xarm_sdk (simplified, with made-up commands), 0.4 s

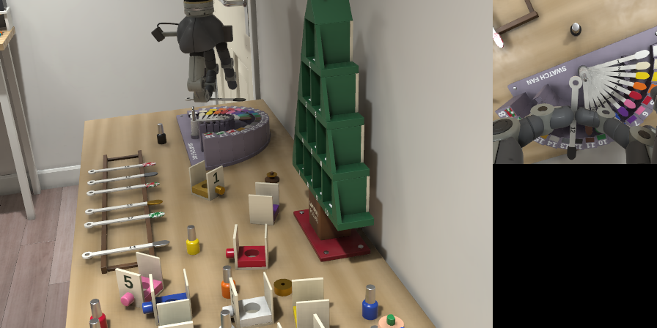R 779 42 105, -1 -1 -100, 83 56 -1, 1, tips 0 -14 158, 30 106 171, 0 10 160, -30 107 170. Camera -6 -944 513, 61 68 -41, 72 -69 -6
arm.set_servo_cartesian([778.8, 42.2, 104.6, -179.2, 0.0, 124.0])
arm.set_gripper_position(4)
arm.move_thumb(0.0, -13.8, 157.9)
arm.move_index(30.3, 105.9, 170.6)
arm.move_middle(0.0, 10.2, 160.2)
arm.move_ring(-30.3, 106.8, 170.4)

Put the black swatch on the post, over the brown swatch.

arm.set_servo_cartesian([791.4, 47.2, 85.1, -179.7, 0.2, 123.4])
arm.set_gripper_position(0)
arm.move_thumb(0.0, -10.9, 156.2)
arm.move_index(30.3, 106.0, 170.6)
arm.move_middle(0.0, 6.2, 158.1)
arm.move_ring(-30.3, 106.7, 170.5)
